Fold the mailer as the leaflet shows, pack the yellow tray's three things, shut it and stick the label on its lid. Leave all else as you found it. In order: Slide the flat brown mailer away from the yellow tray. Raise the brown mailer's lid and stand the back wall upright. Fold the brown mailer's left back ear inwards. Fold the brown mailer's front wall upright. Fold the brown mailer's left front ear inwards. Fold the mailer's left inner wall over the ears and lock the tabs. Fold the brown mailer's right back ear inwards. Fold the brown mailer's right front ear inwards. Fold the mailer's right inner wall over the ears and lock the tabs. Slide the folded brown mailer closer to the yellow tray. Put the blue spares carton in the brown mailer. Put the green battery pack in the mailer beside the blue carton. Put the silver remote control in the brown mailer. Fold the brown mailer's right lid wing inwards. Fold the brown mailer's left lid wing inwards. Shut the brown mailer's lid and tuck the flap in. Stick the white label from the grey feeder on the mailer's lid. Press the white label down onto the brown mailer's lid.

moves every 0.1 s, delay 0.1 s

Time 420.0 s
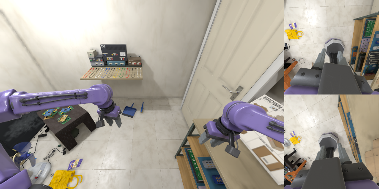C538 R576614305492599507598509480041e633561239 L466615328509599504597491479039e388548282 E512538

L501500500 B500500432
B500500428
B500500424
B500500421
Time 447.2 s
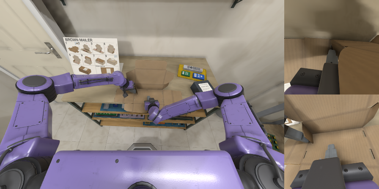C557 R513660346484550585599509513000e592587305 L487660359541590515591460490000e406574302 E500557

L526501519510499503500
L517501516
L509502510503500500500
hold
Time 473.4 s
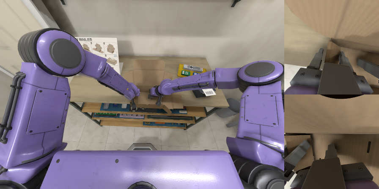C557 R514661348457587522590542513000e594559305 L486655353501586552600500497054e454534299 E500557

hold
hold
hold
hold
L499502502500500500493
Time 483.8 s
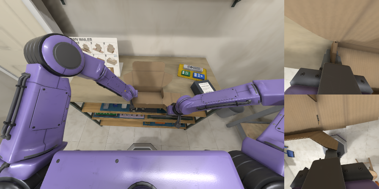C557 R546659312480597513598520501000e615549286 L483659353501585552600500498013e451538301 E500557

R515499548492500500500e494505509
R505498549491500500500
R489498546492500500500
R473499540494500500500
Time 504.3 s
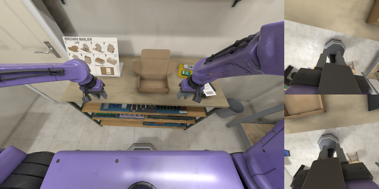C557 R558620323491599505600509502030e551505263 L445620322509599506600491501030e388530263 E500557

hold
hold
R499500498
hold
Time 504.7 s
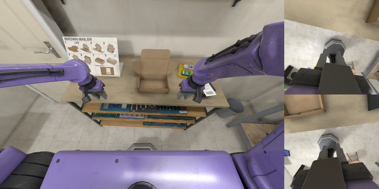C557 R558619322491599505600509502030e550505261 L445620321509599506600491501030e388530262 E500557

R500500500
hold
B500500497
B501500487
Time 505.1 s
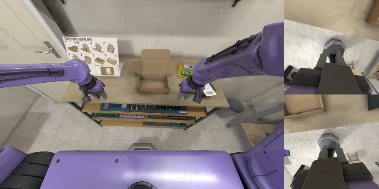C557 R558619322491599505600509502030e550505261 L445620321509599506600491501030e388530262 E500557

B503500471
R502501500 B505500454
L502500502 B506500441
B507500433
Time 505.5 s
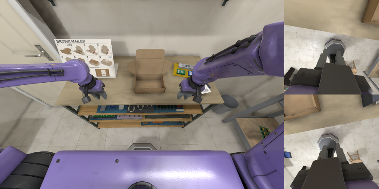C557 R558619322492599506600508502030e551505262 L446620321509599506600491501030e388530263 E500557

L502500501 B508500430
B507500433
B506500441
B505500453
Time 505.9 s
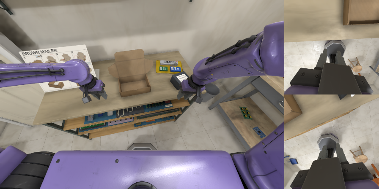C557 R558619322491599505600509502030e550505261 L446620321509599506600491501030e388530263 E500557

B504500469
L499500499 B502500486
R498499500 L498500498 B509500498
B523500501
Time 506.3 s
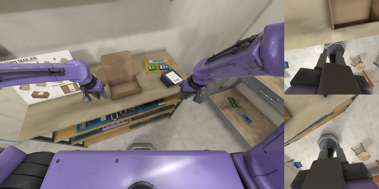C557 R558620322491599505600509502030e550505261 L445620321509599506600491501030e388530263 E500557

B537500500
B542500499
B538500499
B524500498
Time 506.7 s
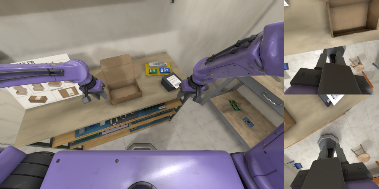C557 R558619322491599506600509502030e551505262 L445620321509599506600491501030e388530263 E500557

B508500501
B500500511
B501500526
B503500539
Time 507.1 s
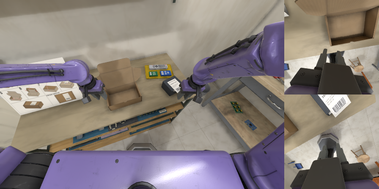C557 R558620321491599505600509502030e550505260 L445620320509599505600491501030e388530261 E500557

R498503506 L498503506 B505500550
R498503507 L498503506499499500500 B507500559
B508500567
B508500573
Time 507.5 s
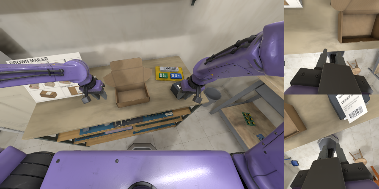C557 R558620322491599505600509502030e550505260 L445620320509599505600491501030e388530261 E500557

B507500577
L499500499 B508501579
R500501502 B508501578
B508501575
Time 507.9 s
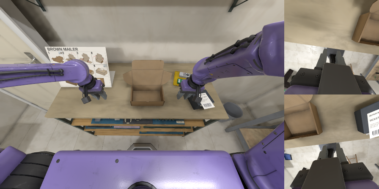C557 R558619322491599506600509502030e550505262 L445620321509599506600491501030e388530263 E500557

B507500571
B507500565
B506500556
R501500499 L501499500 B505500545
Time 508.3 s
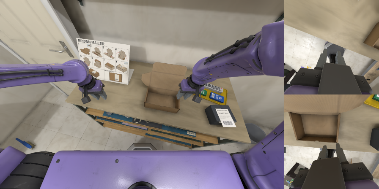C557 R558619322491599505600509502030e550505261 L445620321509599506600491501030e388530262 E500557

B504500534
L502499501 B502500522
hold
R502499498 L502500500500501500500
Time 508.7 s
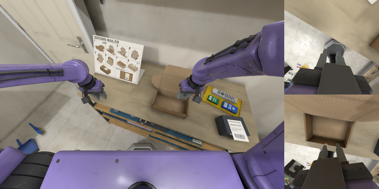C557 R558619322491599505600508502030e550505261 L445620321509599506600491501030e388530261 E500557

hold
R501500500
hold
hold
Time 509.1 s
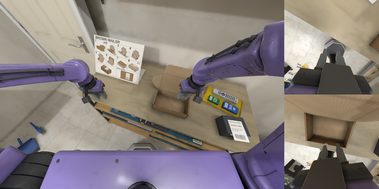C557 R558619322491599505600509502030e550505261 L445620321509599506600491501030e388530263 E500557

hold
hold
hold
hold
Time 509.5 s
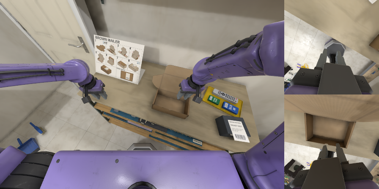C557 R558619322491599505600509502030e550505261 L445620321509599506600491501030e388530263 E500557

R526503501500493499540
R551506501500487499540
R572509501500482498534
R580511501500480498500
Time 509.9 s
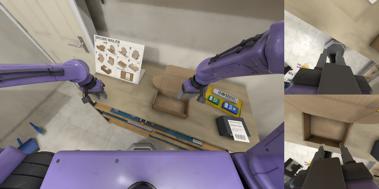C557 R564620322492600505599508508068e555505263 L446620321509599506600491501030e389530263 E500557

R583512500500479497500
R582511500500479497500e548511516
R581511500500479496500
R581510500500479496500
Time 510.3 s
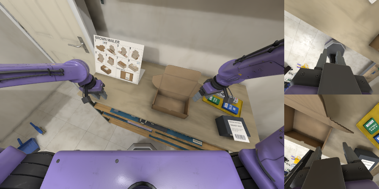C557 R590624323492600503595507531072e572507269 L445620321509599506600491501030e388530262 E500557

R582511500500478496500
R583511501500479497500
R582512501499479497500
R581515500499479496500
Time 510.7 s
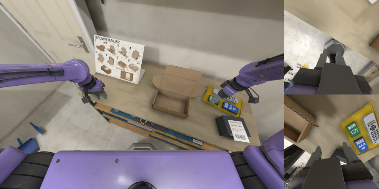C557 R616627324495600502585504553072e588513272 L445620321509599506600491501030e388530262 E500557

R578521500500480496500
R576529500500480497500
R574534501500481497500
R571535501500482497500
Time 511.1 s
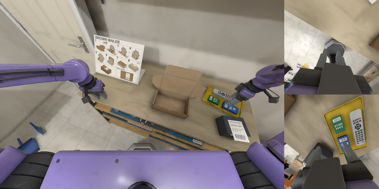C557 R642633324497600500570502571072e605523274 L445620321509599506600491501030e388530262 E500557

R551526500501488497500
R529514499501493498500
hold
hold
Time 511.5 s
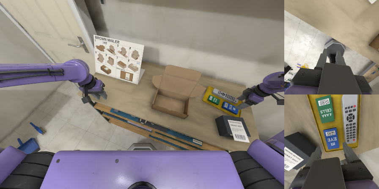C557 R660643324499600499558501581072e615536275 L445620321509599506600491501030e387530262 E500557

hold
hold
hold
hold
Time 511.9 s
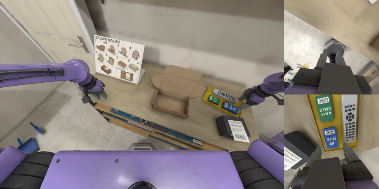C557 R661643325500600500558500582072e616537275 L445620321509599506600491501030e388530263 E500557

R500500502
R500500502
hold
hold
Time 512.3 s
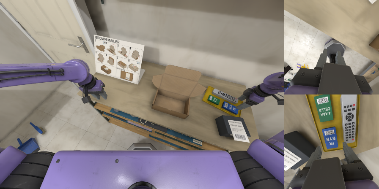C557 R661643325500600500558500582072e616537275 L445620321509599506600491501030e388530263 E500557

hold
hold
R500500500
R498506500500500500497
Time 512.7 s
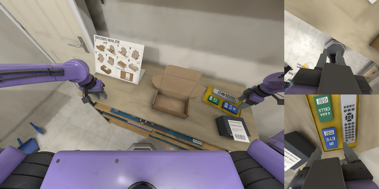C557 R661643325500600500558500582072e616537275 L445620321509599506600491501030e388530263 E500557

R495522500
R494535500
R495537499
R498532500
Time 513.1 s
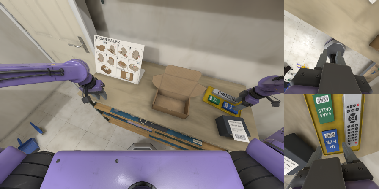C557 R660650325500600500558500582069e617540277 L445620321509599506600491501030e388530263 E500557

R499527500
R500522500
R499515499
hold
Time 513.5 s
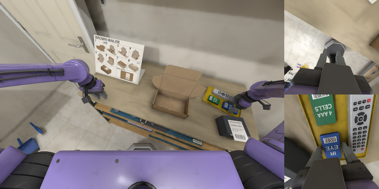C557 R659659325500600500558500582069e619546279 L445620321509599506600491501030e388530263 E500557

hold
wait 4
R500499500
hold
hold
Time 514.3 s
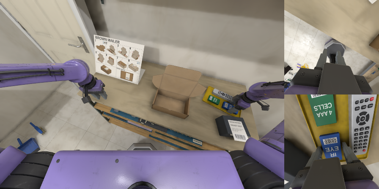C557 R659660325500600500558500582069e619547280 L445620321509599506600491501030e388530263 E500557

hold
R500500500500500500497
hold
R500500500500500500497
hold
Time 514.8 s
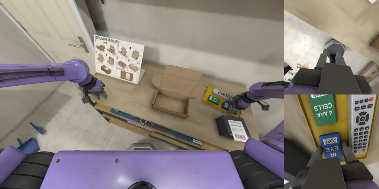C557 R659660325500600500558500582066e619547280 L445620321509599506600491501030e388530263 E500557

R500500500500500500497
hold
R500500500500500500497
hold
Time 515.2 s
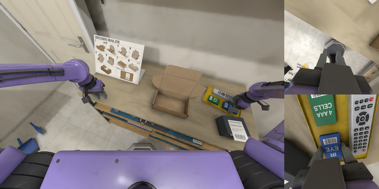C557 R659660325500600500558500582060e619547280 L445620321509599506600491501030e388530263 E500557

R500500500500500500497
hold
R500500500500500500497
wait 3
R500489500
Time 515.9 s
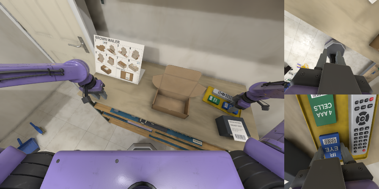C557 R659660325500600500558500582054e619547280 L445620321509599506600491501030e388530263 E500557

R500476500
R499459500
R496448499e485464490
R485441496e479456487
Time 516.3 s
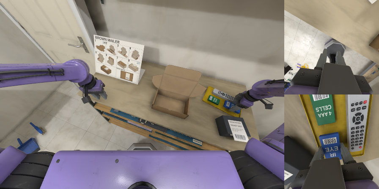C557 R659654325500600500557500582054e618543278 L445620321509599506600491501030e388530262 E500557

R472442494500499500500
R451458490500497500500
R434477487499495500500
R422492485499494500500
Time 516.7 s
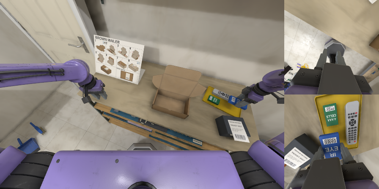C557 R651636324500600501557499582054e610528273 L445620321509599506600491501030e388530263 E500557

R418498485499494501500
R416500485499494501500
R416501485499494501500
R416501484496493502500
